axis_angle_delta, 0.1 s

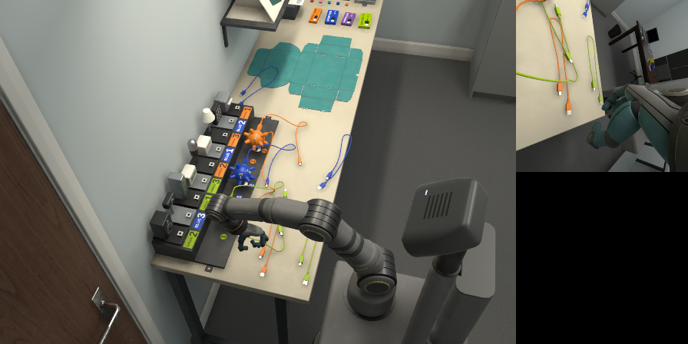R 423 -33 151, 1 31 -95, -82 -54 -18, 16, tips 14 20 90, 14 59 91, 5 36 62. Base. Camera 91 718 1491, 23 -60 -77, -96 -28 -7

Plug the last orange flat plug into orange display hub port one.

position: -1.4 -1.0 -6.0; rotation: 0.01 0.30 -0.96 25.7; gripper: 1.5; thumb: 0.0 0.0 0.0; index: 0.0 0.0 0.0; middle: 0.0 0.0 0.0
base: 0.0 0.0 0.0
